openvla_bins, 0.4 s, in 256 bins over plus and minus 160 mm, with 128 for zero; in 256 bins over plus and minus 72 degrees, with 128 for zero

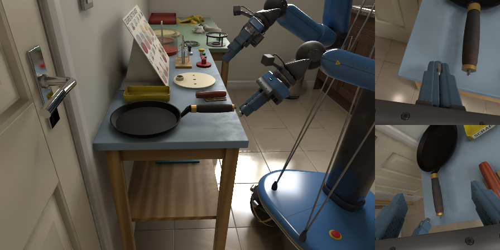R 137 -234 847, -70 71 -8, -5 7 100, 94. L 171 -45 765, -71 63 30, -11 -52 85, 6. Base. Camera 418, 1 -86 -52

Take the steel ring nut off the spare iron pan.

128 128 128 128 128 128 255 114 134 127 132 142 103 0 128 128 128
